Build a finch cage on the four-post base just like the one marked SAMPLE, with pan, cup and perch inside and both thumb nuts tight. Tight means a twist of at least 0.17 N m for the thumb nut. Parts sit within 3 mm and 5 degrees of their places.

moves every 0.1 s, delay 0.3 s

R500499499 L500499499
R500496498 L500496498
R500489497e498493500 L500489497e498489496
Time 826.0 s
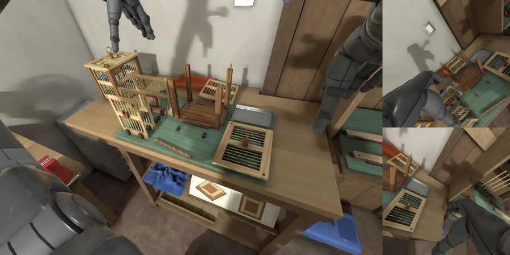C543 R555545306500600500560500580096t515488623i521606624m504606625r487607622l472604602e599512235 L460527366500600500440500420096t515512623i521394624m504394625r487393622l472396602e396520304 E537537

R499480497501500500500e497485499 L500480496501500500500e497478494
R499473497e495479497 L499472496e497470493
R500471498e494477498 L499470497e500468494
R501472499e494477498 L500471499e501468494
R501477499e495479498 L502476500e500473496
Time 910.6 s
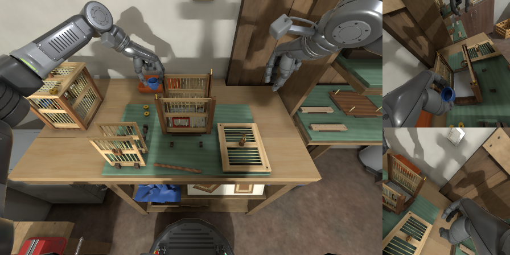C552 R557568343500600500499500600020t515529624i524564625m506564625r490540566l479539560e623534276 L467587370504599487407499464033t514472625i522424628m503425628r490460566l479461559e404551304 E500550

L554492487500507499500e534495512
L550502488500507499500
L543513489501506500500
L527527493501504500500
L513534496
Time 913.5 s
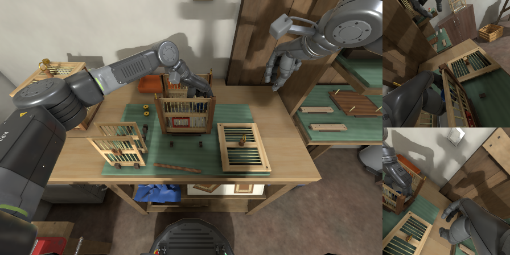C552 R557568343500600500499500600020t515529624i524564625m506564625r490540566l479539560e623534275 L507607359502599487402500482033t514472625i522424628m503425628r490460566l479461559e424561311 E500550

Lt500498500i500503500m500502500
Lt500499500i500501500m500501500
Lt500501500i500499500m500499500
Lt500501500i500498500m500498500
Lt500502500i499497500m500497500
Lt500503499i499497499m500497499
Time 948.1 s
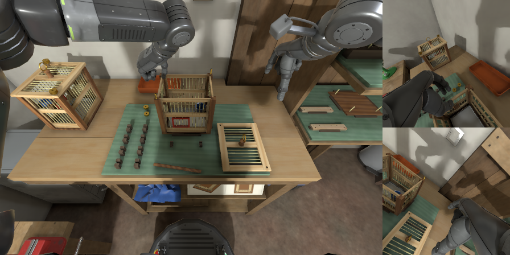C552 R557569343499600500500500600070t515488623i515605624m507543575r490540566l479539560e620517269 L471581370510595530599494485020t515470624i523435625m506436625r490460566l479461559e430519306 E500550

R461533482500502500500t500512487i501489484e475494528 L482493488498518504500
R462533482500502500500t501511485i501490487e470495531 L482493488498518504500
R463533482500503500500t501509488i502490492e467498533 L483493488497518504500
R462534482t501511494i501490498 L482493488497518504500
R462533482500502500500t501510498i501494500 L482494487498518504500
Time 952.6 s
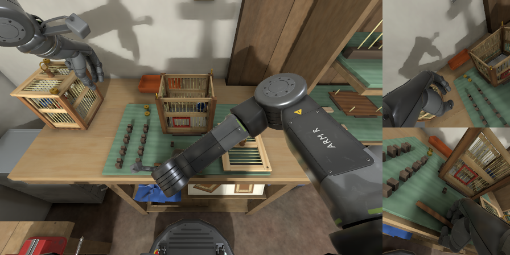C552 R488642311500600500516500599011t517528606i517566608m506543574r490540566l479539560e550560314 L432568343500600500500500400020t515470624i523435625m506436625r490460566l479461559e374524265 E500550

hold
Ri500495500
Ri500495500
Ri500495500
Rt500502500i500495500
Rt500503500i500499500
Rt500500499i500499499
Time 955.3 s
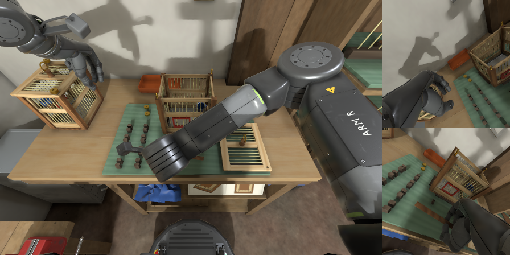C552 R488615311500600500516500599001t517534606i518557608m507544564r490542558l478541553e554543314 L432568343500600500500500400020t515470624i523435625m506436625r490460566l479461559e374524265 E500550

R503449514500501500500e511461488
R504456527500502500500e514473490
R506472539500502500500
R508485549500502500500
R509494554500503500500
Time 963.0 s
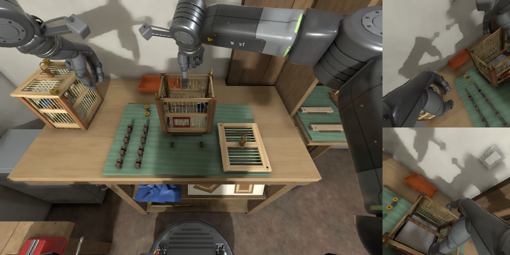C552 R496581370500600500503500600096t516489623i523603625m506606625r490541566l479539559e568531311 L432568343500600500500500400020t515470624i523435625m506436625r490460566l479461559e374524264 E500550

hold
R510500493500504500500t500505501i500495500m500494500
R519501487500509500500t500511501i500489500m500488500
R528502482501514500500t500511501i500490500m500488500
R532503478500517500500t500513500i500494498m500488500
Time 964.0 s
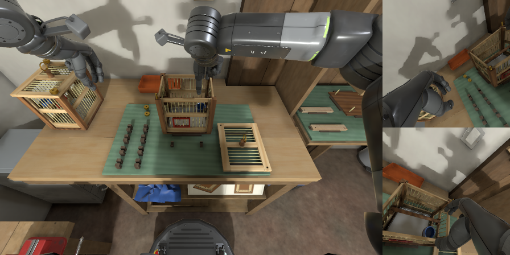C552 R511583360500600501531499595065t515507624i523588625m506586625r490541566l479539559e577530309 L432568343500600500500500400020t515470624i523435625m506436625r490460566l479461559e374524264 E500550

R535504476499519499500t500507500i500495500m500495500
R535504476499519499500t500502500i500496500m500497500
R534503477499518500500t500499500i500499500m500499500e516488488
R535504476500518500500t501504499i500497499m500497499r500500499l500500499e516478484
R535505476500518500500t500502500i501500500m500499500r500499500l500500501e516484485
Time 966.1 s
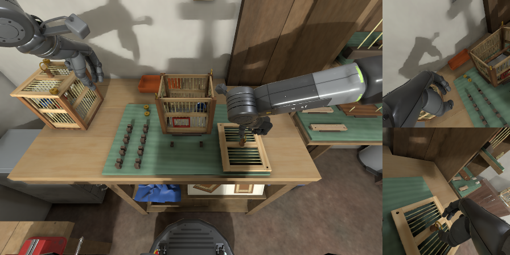C552 R550615334500600500587500550032t515523624i524570625m506570625r490540566l479539560e597535302 L432568343500600500500500400020t515470624i523435625m506436625r490460566l479461559e374524264 E500550

R501522499
R501518499500500500500
R500511499
hold
hold
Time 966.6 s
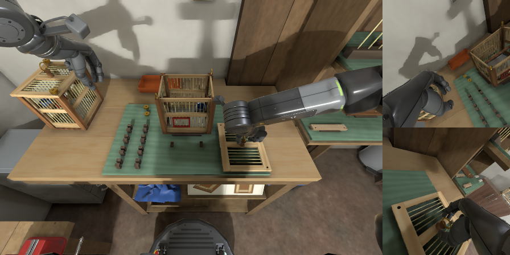C552 R550627334500600500587500550032t515523624i524570625m506570625r490540566l479539560e595542304 L432568343500600500500500400020t515470624i523435625m506436625r490460566l479461559e374524264 E500550

hold
Rt500510501i498495501m497495501
Rt501514499i498490497m498490496
R501499499t502516498i499490497m499490496
Rt503518496i499490497m500490496
Rt502518495i499491497m500491496
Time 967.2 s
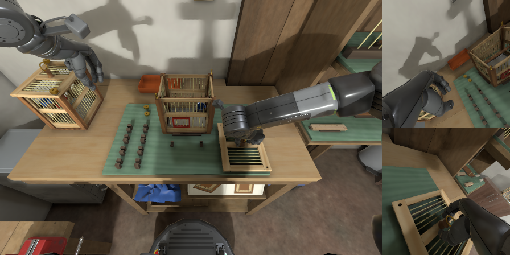C552 R550630334500600500587500550025t515528625i522567626m504568626r490540566l479539560e594544305 L432568343500600500500500400020t515470624i523435625m506436625r490460566l479461559e374524264 E500550

Rt502520493i499490496m500491495
Rt502521493m501491495
Rt501521492
hold
hold
R501485499
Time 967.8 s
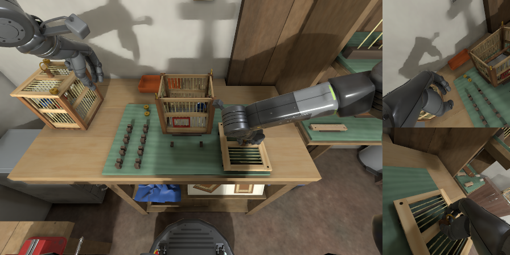C552 R550630334500600500587500550006t517539624i522562623m504558621r490540566l479539560e594544305 L432568343500600500500500400020t515470624i523435625m506436625r490460566l479461559e374524264 E500550

R501470499e504479495 Le500500500
R501454500
R501447499
R500443499
R500443499
R501444499
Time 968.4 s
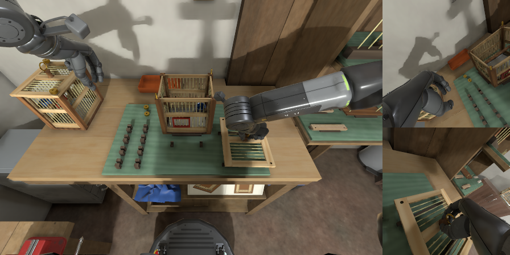C552 R550620334500600500587500550006t517539624i522562623m504558621r490540566l479539560e596536303 L432568343500600500500500400020t515470624i523435625m506436625r490460566l479461559e374524264 E500550

R501443499e503470485
R499443500500498500500e498462482
R495445503500496500500e495464483
R488457507500490500500e493477490
R482469511500485500500
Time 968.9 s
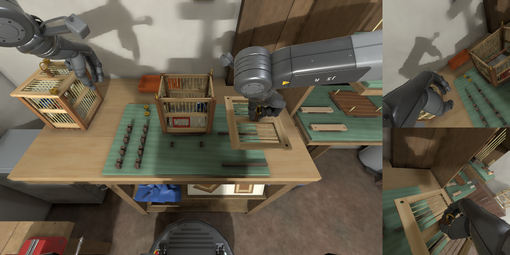C552 R550587334500600500587500550006t517539624i522562623m504558621r490540566l479539560e599517293 L432568343500600500500500400020t515470624i523435625m506436625r490460566l479461559e374524264 E500550

R478484514500482500500
R478494515500481500500
R478499515500481500500
R478499515501481500500
R477498514501481500500
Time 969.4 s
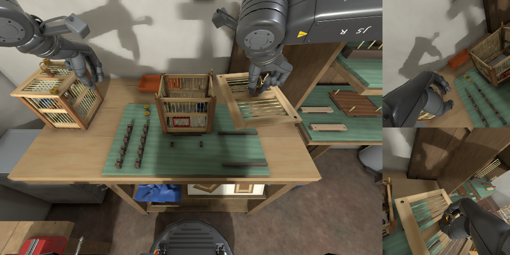C552 R543571339500600500575500566006t517539624i522562623m504558621r490540566l479539560e596510291 L432568343500600500500500400020t515470624i523435625m506436625r490460566l479461559e374524265 E500550

R477498514501480501500
R478499514500480501500
R479499514500481500500
R478499514501481500500
R477498514501481501500
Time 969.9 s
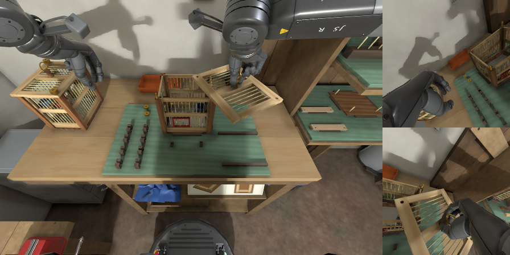C552 R530570348500600500544500590006t517539624i522562623m504558621r490540566l479539560e592513296 L432568343500600500500500400020t515470624i523435625m506436625r490460566l479461559e374524264 E500550

R478499514500481501500
R478499514500481501500
R478499514501481501500
R478498515501481501500
R478498514501481500500
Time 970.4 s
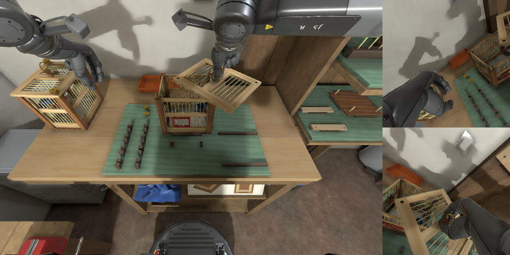C552 R518571355500600500514500599006t517539624i522562623m504558621r490540566l479539560e588515299 L432568343500600500500500400020t515470624i523435625m506436625r490460566l479461559e374524264 E500550

R478498514500481500500
R478499513500481501500
R479499514501481501500
R480501513501482500500
R482503512501484500500
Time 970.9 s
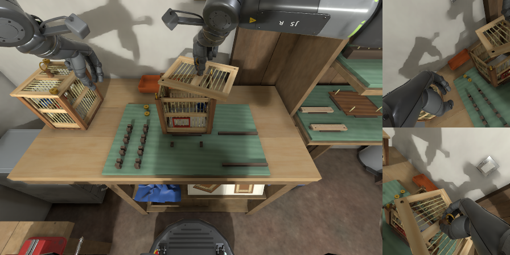C552 R506571363501600499479501598006t517539624i522562623m504558621r490540566l479539560e583520304 L432568343500600500500500400020t515470624i523435625m506436625r490460566l479461559e374524264 E500550

R488509507500489501500
R494514503500494501500
R499511500
hold
hold
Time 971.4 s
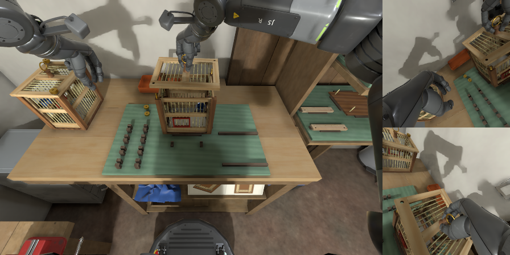C552 R496574370500600499451500587006t517539624i522562623m504558621r490540566l479539560e576528308 L432568343500600500500500400020t515470624i523435625m506436625r490460566l479461559e374524264 E500550

hold
R502501498500499500500
R504504497500497500500
hold
R502500498
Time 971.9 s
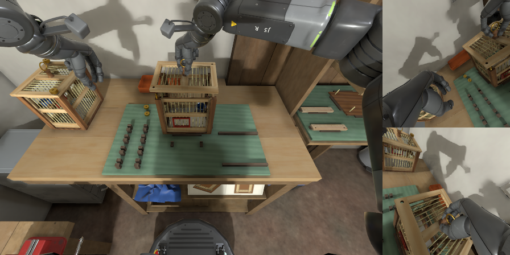C552 R495576370500600500450500586006t517539624i522562623m504558621r490540566l479539560e577529309 L432568343500600500500500400020t515470624i523435625m506436625r490460566l479461559e374524264 E500550

hold
hold
R500502498500500499500
R501504498
R501507498500499499500
R501508499
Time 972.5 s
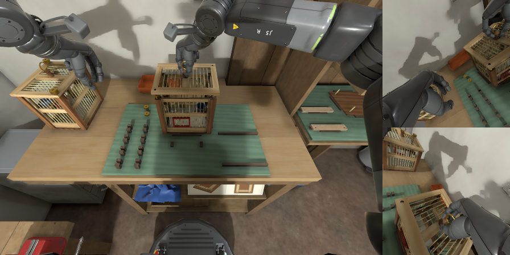C552 R496578369500600500448500585006t517539624i522562623m504558621r490540566l479539560e577529309 L432568343500600500500500400020t515470624i523435625m506436625r490460566l479461559e374524264 E500550

R501510499
R501511499
R501507498
hold
hold
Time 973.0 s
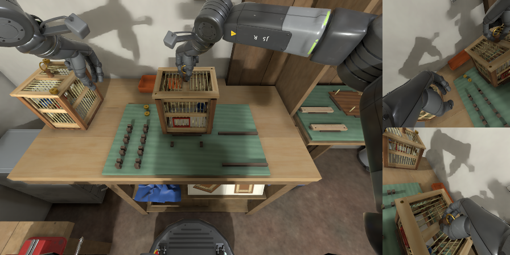C552 R496582369501600500447501585006t517539624i522562623m504558621r490540566l479539560e577531309 L432568343500600500500500400020t515470624i523435625m506436625r490460566l479461559e374524264 E500550

hold
R501499499t500510497i499494498m500496498
Rt500499500i500499500m500499500
Ri500501500m500501500
Rt500499500i500502500m500502500
Rt500499500i500502500m500503500
Rt500498500i500503500m500503500
Rt499489500i500508501m501510502
Rt499489500i501508501m501510503
Rt498491500i501505501m502507503
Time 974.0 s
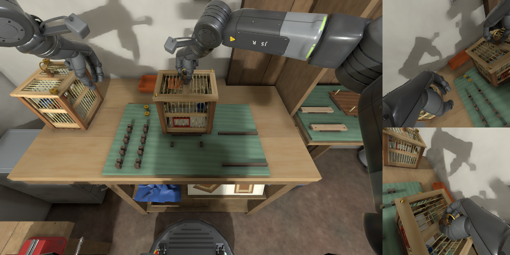C552 R496584369501600500447501585011t517536625i523565624m504561621r490540566l479539560e577532309 L432568343500600500500500400020t515470624i523435625m506436625r490460566l479461559e374524264 E500550

Ri501501501m502501502
R502493499i500498501
R502483499i500497500
R501472499i500497500
R501465499
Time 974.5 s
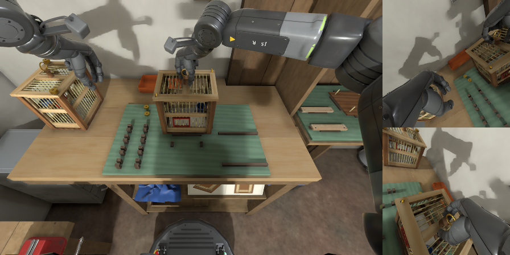C552 R496584369502600500447501585031t515525625i524573625m506570625r490540566l479539560e577532309 L432568343500600500500500400020t515470624i523435625m506436625r490460566l479461559e374524264 E500550

R500465499
R501473499
R501483499
hold
R502497499
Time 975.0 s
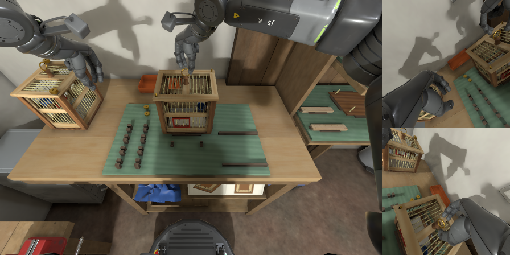C552 R496571369501600500447501585030t515524625i524569625m506569625r490540566l479539560e576527308 L432568343500600500500500400020t515470624i523435625m506436625r490460566l479461559e374524264 E500550

hold
hold
Lt500501500i500498501
Lt500510502i500488503m499508494
Lt500524502i497474502m499518477
R501499499 Lt500535499i493466498m500519461
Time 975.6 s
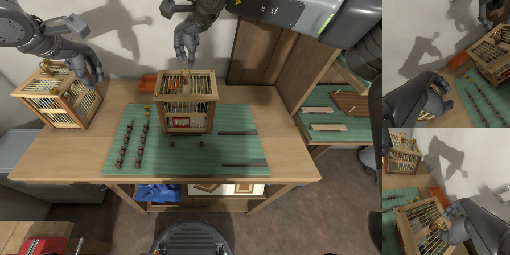C552 R496567369501600500447501585030t515524625i524569625m506569625r490540566l479539560e576525308 L432568343500600500500500400020t515471624i523435625m506436625r490460566l479461559e374524264 E500550

Lt500531497i493472496m501510460
Li495485496m501503477
Lm500502492
Lm500500496
hold
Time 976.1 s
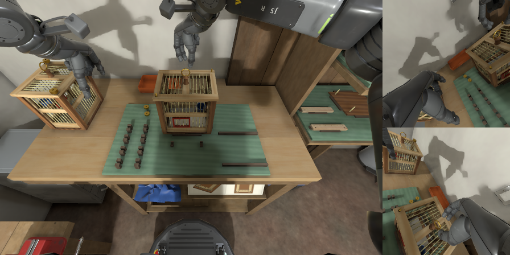C552 R496567369501600500447501585030t515524625i524569625m506569625r490540566l479539560e576525308 L432568343500600500500500400067t515508624i517396625m506457581r490460566l479461559e374524264 E500550

hold
hold
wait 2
R507490496500502500500 L503509507500503500500t500494501i499502500
R516483493500504500500 L506521517500506500500t500489501i499507500
R530485487500507501500 L508532525500508500500t500485501i500511500e508504519
